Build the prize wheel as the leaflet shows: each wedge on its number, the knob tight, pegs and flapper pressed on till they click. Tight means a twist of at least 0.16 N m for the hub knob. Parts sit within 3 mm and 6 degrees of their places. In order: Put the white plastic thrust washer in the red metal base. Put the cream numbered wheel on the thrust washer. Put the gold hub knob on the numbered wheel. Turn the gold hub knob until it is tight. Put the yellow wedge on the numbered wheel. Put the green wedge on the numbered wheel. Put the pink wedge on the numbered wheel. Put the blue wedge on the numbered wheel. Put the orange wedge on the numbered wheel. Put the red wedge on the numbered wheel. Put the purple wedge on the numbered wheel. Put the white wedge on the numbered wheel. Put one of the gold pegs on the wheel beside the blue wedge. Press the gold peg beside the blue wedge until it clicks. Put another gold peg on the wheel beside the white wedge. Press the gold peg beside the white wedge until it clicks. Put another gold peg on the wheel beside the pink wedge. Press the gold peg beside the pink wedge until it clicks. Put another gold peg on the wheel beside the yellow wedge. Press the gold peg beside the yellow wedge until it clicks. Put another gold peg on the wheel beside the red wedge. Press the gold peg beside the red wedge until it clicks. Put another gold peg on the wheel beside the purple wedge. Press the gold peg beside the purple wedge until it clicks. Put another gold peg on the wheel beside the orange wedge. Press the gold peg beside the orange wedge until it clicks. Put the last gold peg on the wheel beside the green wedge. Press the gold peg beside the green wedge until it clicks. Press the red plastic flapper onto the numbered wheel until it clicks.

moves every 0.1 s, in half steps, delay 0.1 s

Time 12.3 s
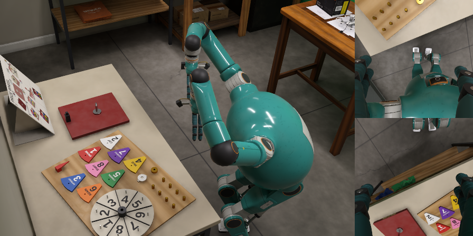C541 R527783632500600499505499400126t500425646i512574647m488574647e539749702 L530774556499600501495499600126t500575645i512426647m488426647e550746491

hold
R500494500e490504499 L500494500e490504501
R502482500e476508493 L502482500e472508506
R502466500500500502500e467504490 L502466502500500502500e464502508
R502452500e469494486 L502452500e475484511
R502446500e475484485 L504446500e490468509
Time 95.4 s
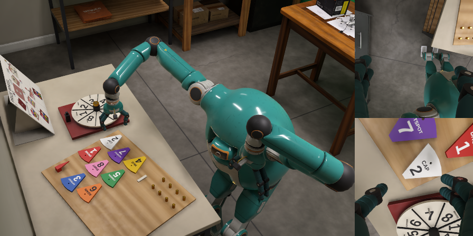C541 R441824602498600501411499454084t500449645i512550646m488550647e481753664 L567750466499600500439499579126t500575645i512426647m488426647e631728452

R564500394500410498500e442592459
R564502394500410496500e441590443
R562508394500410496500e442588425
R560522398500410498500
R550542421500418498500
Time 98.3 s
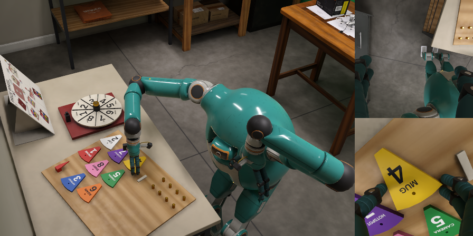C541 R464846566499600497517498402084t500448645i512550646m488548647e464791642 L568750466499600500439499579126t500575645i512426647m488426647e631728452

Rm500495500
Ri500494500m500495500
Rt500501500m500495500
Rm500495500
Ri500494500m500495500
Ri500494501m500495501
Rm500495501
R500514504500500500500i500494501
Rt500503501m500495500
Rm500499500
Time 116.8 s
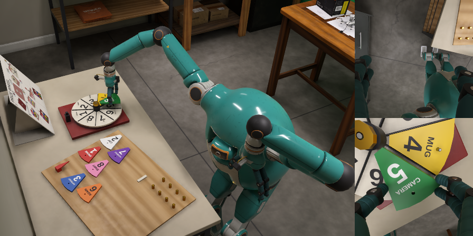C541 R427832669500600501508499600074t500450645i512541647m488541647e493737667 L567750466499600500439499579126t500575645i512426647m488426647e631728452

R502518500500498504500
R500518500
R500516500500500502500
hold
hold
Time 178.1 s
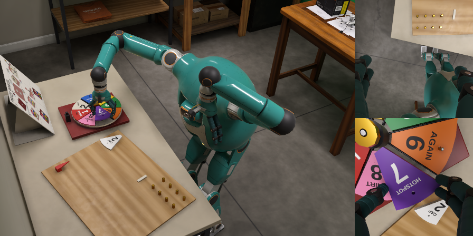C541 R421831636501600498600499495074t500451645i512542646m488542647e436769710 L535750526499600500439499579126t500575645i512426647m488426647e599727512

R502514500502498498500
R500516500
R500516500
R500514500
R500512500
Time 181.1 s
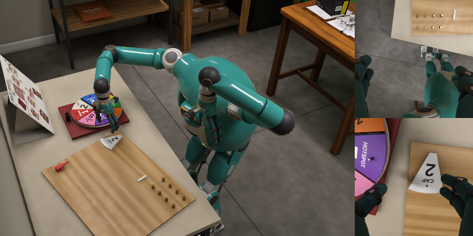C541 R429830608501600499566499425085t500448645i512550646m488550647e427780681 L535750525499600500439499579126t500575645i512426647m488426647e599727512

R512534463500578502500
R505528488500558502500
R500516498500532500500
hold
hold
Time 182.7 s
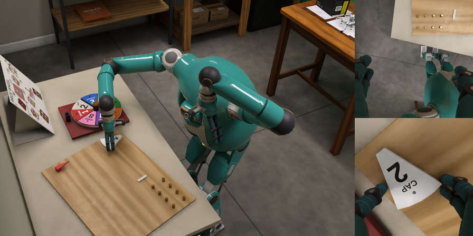C541 R432846601499600497518498402085t500448645i512550646m488550647e427789678 L535750526499600500439499579126t500575645i512426647m488426647e599727512

R498514502
Rm500501500
Rt500501501
hold
Rt500506501i500495501m500496500
Ri500494500m500495500
Rt500506500
Rm500495500
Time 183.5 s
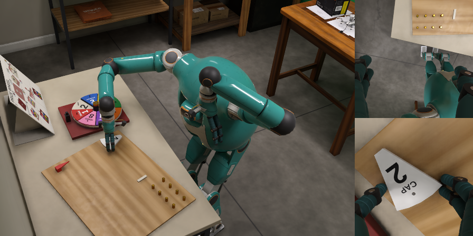C541 R432846601499600498518498402083t500448645i512549646m488548646e428790677 L536750526499600500439499579126t500575645i512426647m488426647e599727512

Ri500494500m500495500
hold
Rt500502501i500494501m500494501
Ri500494501
hold
Ri500495500m500495500
R498514504i500495500
Ri500495500
Ri500495500m500495500
Rm500495500
Rm500495500
Ri500495500m500495500
Ri500495500m500495500
Rm500495500
Ri500495500m500499500
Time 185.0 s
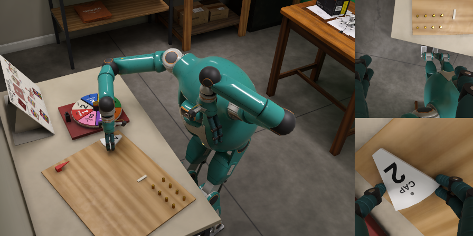C541 R432846601499600497518498402078t500447645i512541646m488542646e428790677 L536750526499600500439499579126t500575645i512426647m488426647e599727512

hold
hold
Rt500506500i500499500m500498500
Rt500510500i500496500m500496500
Rt500513500i500493500m500493500
Rt500513500i500491500m500491500
hold
Rt500512500i500491500m500491499
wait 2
R500500504i500493500m500492500
R498484504t500511501m500493500
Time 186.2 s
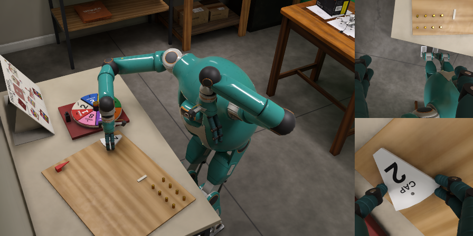C541 R432846601499600497518497402074t500449645i512540646m488541646e428790677 L536750526499600500439499579126t500575645i512426647m488426647e599727512

R494452506500502500500t500510501e494468504
R491424511500508500500t500507501i500494500
R478416529500518500500t500507500
R463422548500526500500
R448444567500532500500t500508500
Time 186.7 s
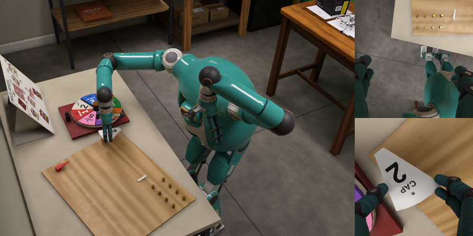C541 R428830606499600497509497400074t500450646i512540647m488542647e427779684 L536750526499600500439499579126t500575645i512426647m488426647e599728512

R438464578500536500500
R435482584500538500500
R435492584500540500500
R435500584502538500500
R433500584502538500500
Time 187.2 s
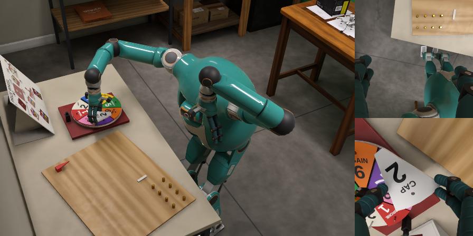C541 R413823625498600497478497403074t500450646i512540647m488541647e431773699 L535750526499600500439499579126t500575645i512426647m488426647e599728512

R433502584500538500500
R433502586500538500500
R435502586500538500500e522472535
R435504584500538500500
R442516573500536500500
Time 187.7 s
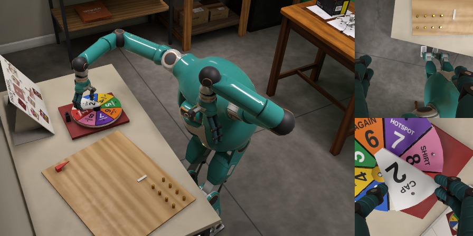C541 R395824648498600498445497417074t500450646i512540647m488541647e437766711 L535750526499600500439499579126t500575645i512426647m488426647e599728512

R453532561502532500500
R470534538502524502500
R487530515500514502500
R498518504500506500500
hold
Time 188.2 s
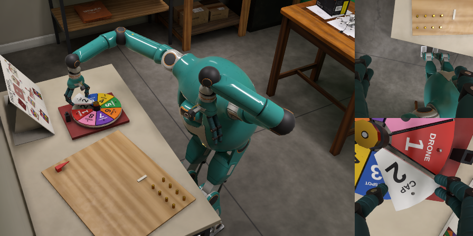C541 R384830661498600499426497433074t500450646i512540647m488541647e439767714 L535750526499600500439499579126t500575645i512426647m488426647e599727512

hold
R500508498498500500500
R498514498498500498500
R498518500496500498500
R500520500496500498500
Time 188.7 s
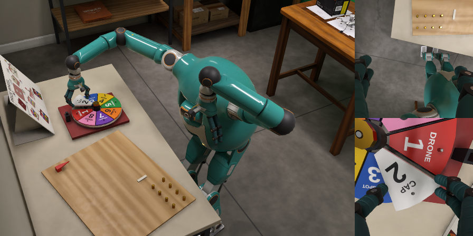C541 R384833661499600497425497434074t500450646i512540647m488541647e439768714 L535750526499600500439499579126t500575645i512426647m488426647e599727512

R500518500
R500516500
hold
hold
hold
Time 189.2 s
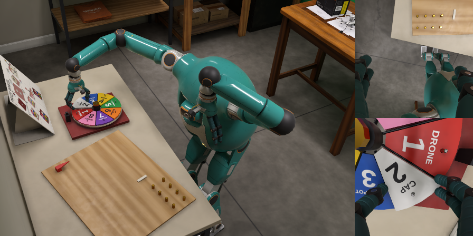C541 R384836661499600496425497434074t500450646i512540647m488541647e438769714 L535750526499600500439499579126t500575645i512426647m488426647e599727512

Rt500504500i500497500m500496500
Rt500501500i500499500m500499500
Rt500499500i500501500m500501500
Rt500497500i500503500m500503500
Rt500496500i500504500m500504500
Rt500493500i500511500m500510500
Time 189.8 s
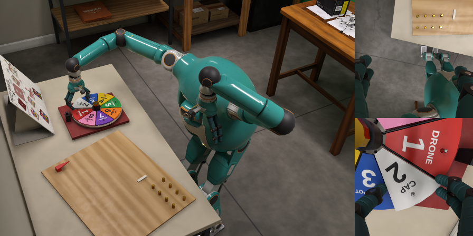C541 R384836661499600496425497434079t500447645i512542647m488544647e438769714 L535750526499600500439499579126t500575645i512426647m488426647e599727512

Rt500496500i500511500
Rt500501500
hold
hold
Rt500501500
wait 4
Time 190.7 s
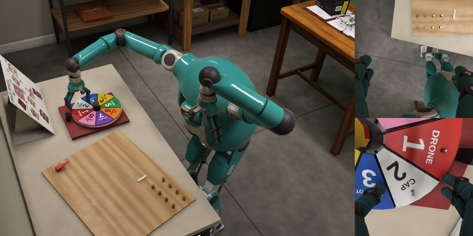C541 R384836661499600496425497434090t500446645i512553647m488553647e438769714 L535750526499600500439499579126t500575645i512426647m488426647e599727512

R500488500t500508500i500493500m500493500
R502472498t500512500i500488500m500488500
R513450489m500488500
R529436474500498498500t500507500i500488500m500488500
R555448449500494500500t500504500i500488500m500488500
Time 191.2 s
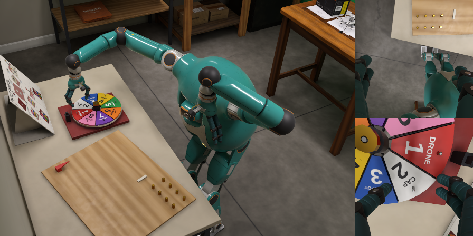C541 R387827658499600496425497433067t500457645i512541647m488541647e439766715 L535750526499600500439499579126t500575645i512426647m488426647e599727512

R580472427500490500500t500504500i500488500m500488500
R593490417500488500500t500507500i500488500m500488500
R597496414500486500500t500511500i500488500m500488500e485508477
R597500416500484500500t500512500i500488500m500488500e478516465
R597500414500482498500t500512500i500493500m500495500e474522457
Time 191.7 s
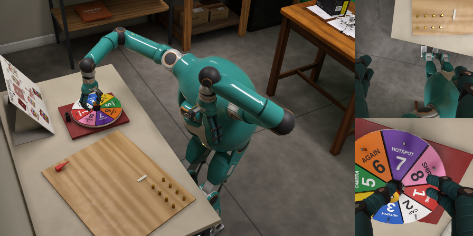C541 R411823637499600496434496425039t500468646i512524647m488523647e436767710 L535750526499600500439499579126t500575645i512426647m488426647e599728511

R595500415500482498500t500512500i500494500m500494500
R595498415500482500500t500502499i500498499m500498499
R597502414500482500500t500504499i500494499m500493499
R597500414500484500500t500502500i500499500m500499500
R595500415500484500500t500505500i500498500m500498500
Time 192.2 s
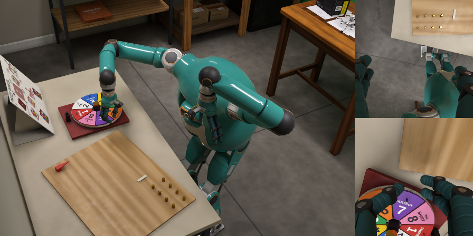C541 R438823615499600497447497415022t500478645i512517646m488516646e428775690 L535750526499600500439499579126t500575645i512426647m488426647e599728511

R595500415500482500500t500501500m500501500
R597500414500482498500t500501500i500499500m500499500
R599500414500484498500t500503499i500496499m500497499e501506376
R597500416500484500500t500501500i500499500m500499500e511482377
R596500419500484500500t500504499i500498499m500498499e521482379
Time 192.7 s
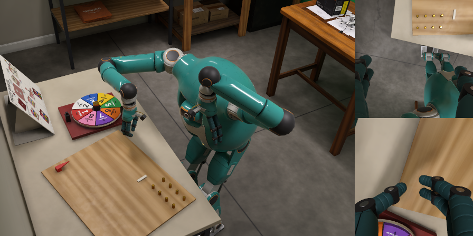C541 R461823594500600497460497409018t500481645i512515646m488515646e426780663 L535750526499600500439499579126t500575645i512426647m488426647e599728511

R586500425500484500500t500501501i500502501m500502501
R573502438500488500500t500501500i500499500m500499500
R550498455498492500500t500499501i500502501m500502501
R530500472498494498500
R513500487
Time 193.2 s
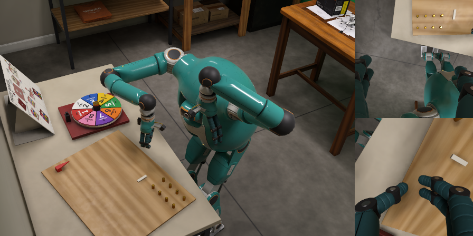C541 R481823577499600498471498404017t500482645i512516646m488516646e434778635 L536750526499600500439499579126t500575645i512426647m488426647e599728512

R504500498
R500500500500500500500i500501500
hold
hold
B500503500
B501509500
